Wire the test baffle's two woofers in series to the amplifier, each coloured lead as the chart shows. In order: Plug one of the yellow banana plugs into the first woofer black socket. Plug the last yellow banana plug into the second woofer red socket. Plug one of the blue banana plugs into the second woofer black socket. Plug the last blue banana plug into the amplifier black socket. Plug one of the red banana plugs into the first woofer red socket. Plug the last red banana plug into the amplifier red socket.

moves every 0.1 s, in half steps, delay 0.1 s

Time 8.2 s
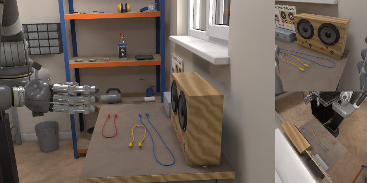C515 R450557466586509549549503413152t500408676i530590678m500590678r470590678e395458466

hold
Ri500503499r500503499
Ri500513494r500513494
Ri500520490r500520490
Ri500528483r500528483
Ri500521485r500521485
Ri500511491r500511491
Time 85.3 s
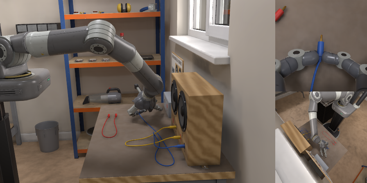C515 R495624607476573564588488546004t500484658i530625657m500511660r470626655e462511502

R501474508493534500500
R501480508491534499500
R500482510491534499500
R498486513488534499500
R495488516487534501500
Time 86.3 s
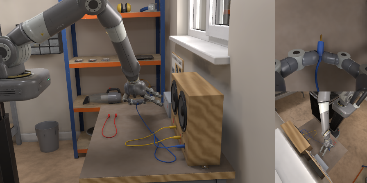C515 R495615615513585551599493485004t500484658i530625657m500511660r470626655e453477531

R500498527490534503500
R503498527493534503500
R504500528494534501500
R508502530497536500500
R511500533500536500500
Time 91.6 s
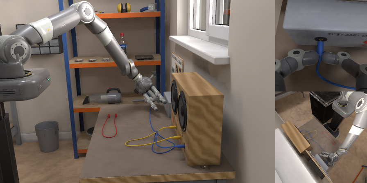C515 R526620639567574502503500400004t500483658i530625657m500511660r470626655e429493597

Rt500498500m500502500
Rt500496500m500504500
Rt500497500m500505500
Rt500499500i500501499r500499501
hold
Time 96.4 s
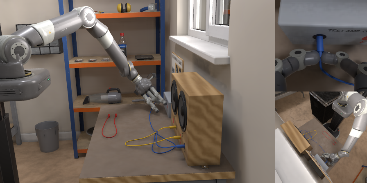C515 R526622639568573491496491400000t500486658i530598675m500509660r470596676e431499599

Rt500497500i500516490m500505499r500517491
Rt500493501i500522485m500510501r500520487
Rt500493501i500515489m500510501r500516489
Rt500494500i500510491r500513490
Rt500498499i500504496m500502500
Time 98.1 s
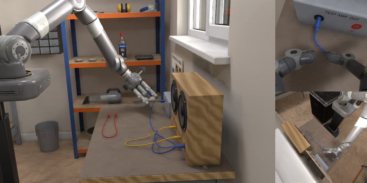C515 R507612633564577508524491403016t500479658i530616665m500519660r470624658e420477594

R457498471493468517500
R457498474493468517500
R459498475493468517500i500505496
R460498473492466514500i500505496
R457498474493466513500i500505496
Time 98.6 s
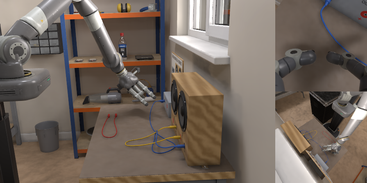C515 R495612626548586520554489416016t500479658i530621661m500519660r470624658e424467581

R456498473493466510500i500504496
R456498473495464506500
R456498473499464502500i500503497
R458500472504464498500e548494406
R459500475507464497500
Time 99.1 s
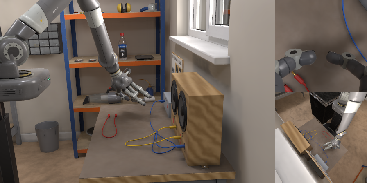C515 R482612618536588531579488440016t500479658i530622660m500519660r470624658e433462561

R460500476511466495500i500504496
R465500477512466494500
R466502478515466493500e550528393
R467506481516468495500i500504496
R470508480518468496500
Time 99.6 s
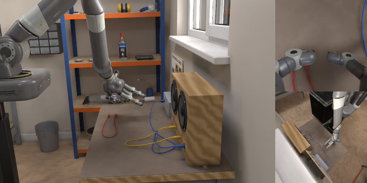C515 R471612613528582550594488467016t500479658i530622660m500519660r470624658e445467535

R471508479518466498500
R468510477516466499500
R465514477514466498500
R460522476513466499500
R457528474510470500500
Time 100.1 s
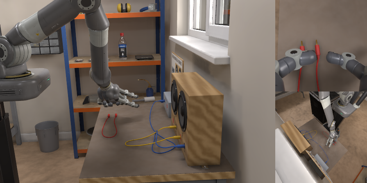C515 R460616607511574566599488497016t500479658i530622660m500519660r470624658e453483505

R459530475506480502500
R467530481502488501500
R481520489
hold
hold
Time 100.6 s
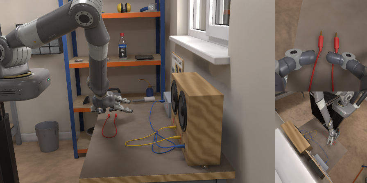C515 R453621602504573569599487508016t500479658i530622660m500519660r470624658e454492496

hold
R502510514
R503518527
R503524530
R502526524
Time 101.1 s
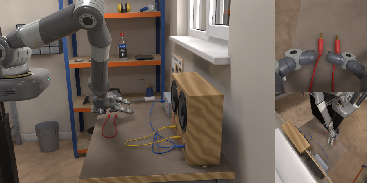C515 R453625607504573569599488508016t500479658i530622660m500519660r470624658e457495501

R501526516502502501500
R502524511
R500520507500500500500
R500518503
R500510500
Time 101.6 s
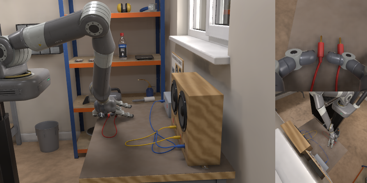C515 R453631610503572569599488507015t500480657i530622660m500519660r470624658e460501505

Rr500498501
Rt500499501
Rr500501499
Rt500503501i500503497m500496500
Rt500504501m500495500
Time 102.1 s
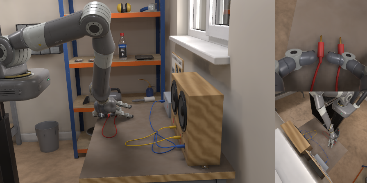C515 R453631610504572569599488507014t500480657i530622660m500518660r470623659e460501505

Rm500495500
Rt500503501m500495500
Rt500503501m500495500
Rt500503501m500495500
Rt500501499m500496498
Rt500506496i500500499m500488492r500498501
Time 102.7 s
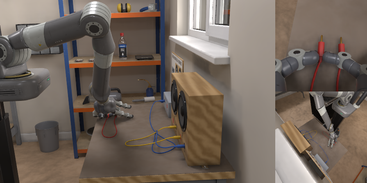C515 R453631610504572569599488507005t500484658i530621660m500512661r470623658e460501505

Rt500511492i500497503m500480486r500495505
Rt500513492i500494505m500478485r500491507
Rt500514492i500494505m500477485r500490508
Ri500493505r500492506
Ri500494504
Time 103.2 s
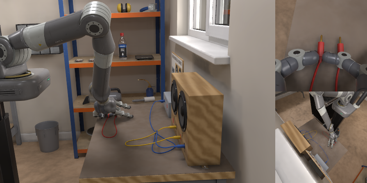C515 R454631610505572569599487507004t500484658i530614666m500512661r470620661e460501506

Ri500496503r500492506
Ri500495503
hold
Ri500498501
Ri500507495r500506494
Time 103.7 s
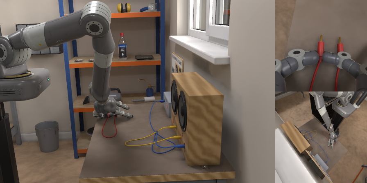C515 R454631610505572569599487507004t500484658i530605672m500512661r470619662e460500506

Ri500512492r500511489
Ri500512491m500476484r500512489
Ri500510492r500504496
Rr500498503
Ri500505496
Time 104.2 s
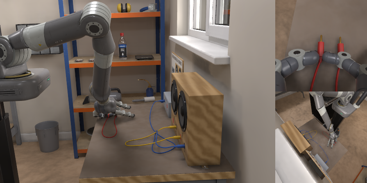C515 R454631610504572569599488507004t500484658i530617664m500512661r470628653e460501505

Ri500505496r500497503
hold
hold
hold
R499486502
R500466500500502500500
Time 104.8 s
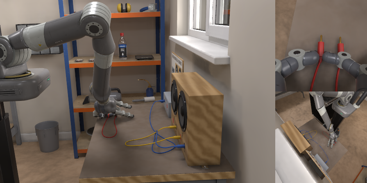C515 R454631610504573569599488507004t500484658i530622660m500512661r470625656e460500505

R504442495500508500500
R507428490499518502500
R516438485493526503500
R522460479490532503500
R529476474489534505500
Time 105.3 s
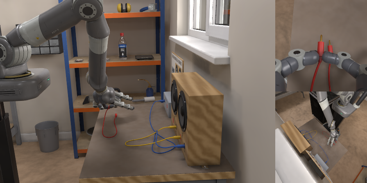C515 R456615607513575565599489492004t500484658i530622660m500512661r470625656e452479509

R535486469486534505500
R537494465484532505500
R541498463484532505500
R545500461485534507500
R545500458486534509500
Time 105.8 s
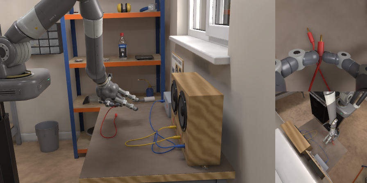C515 R467613597527583548592492462004t500484658i530622660m500512661r470625656e444466522

R545500458487534508500
R548500458490534507500
R550502455494536505500
R551502453498536503500
R548502454503536500500
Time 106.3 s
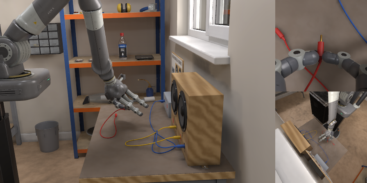C515 R480613585534589531575494434004t500484658i530622660m500512661r470625656e440461529

R550502452506536495500
R548502454509534491500
R546502457508532489500
R543502457509532487500
R543502457509532484500e516524472
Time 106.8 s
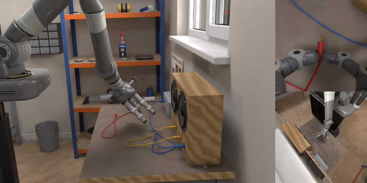C515 R494614572549584524549497413004t500484658i530622660m500512661r470625656e444465520

R544504460509532484500e518528481
R547504465509534484500
R552508469506534485500
R557512472504534488500
R566516481503530492500
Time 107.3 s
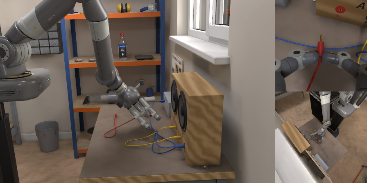C515 R508615561565575512518499402004t500484658i530622660m500512661r470625656e449473518

R571520487501524496500
R561520495
R542514501500504500500
R520506500
R506500499
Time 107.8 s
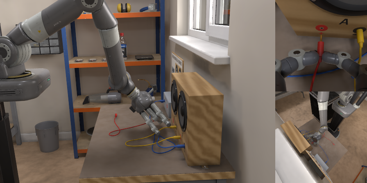C515 R523619559568573503504500400004t500484658i530622660m500512661r470625656e454479521

hold
hold
R503498502499500502500
R508498503
R510498503499502502500
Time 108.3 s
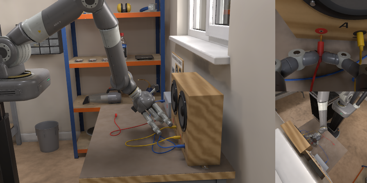C515 R524619559568574502504500400004t500484658i530622660m500512661r470625656e454479522

R507500500
R506500499
R506502499
R504504501
R503504502
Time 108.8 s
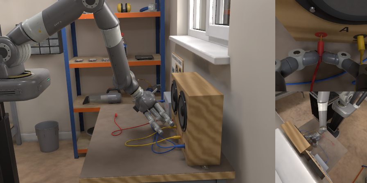C515 R526620559567574502503500400004t500484658i530622660m500512661r470625656e454480523

R504502501
R506498499
R503498500
hold
hold
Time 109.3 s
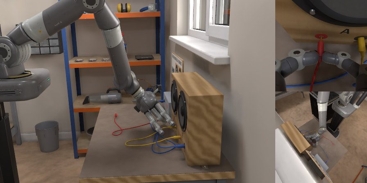C515 R527620559567574501503500400004t500484658i530622660m500512661r470625656e454480523

R506500499
R508500499
R510498500
R511498498
R511498498
R507500500
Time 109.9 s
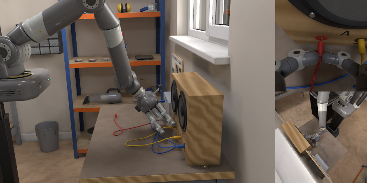C515 R529620559567574502503500400004t500484658i530622660m500512661r470625656e454480524

R503500500
R501500498
hold
R500500500
hold
hold
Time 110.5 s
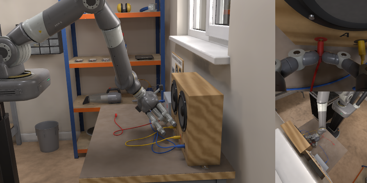C515 R529620559567574502503499400004t500484658i530622660m500512661r470625656e454480524

Rt500507496i500502498m500487493
Rt500501500i500501500m500499500
Rt500498500m500501500
Rt500497500m500503500
Rt500495500m500505500
Rt500498500m500505500
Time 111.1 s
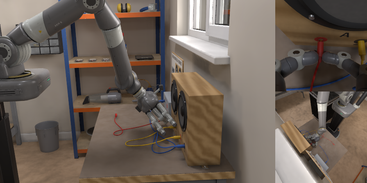C515 R529620559567574502503499400007t500482658i530621660m500513661r470625656e454480524

Ri500502498
Ri500503497m500501499
Rr500499501
Rt500501500i500505496
R497500500
R493502500
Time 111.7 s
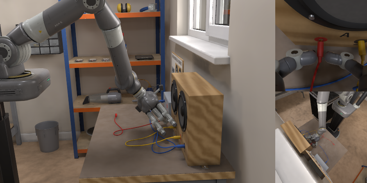C515 R529620559567574502503500400012t500481658i530623659m500517660r470625657e454480524

R491504499496502499500i500501499
R493506500491506499500
R494508501490508497500
R497508500490508497500
R498506499491506499500
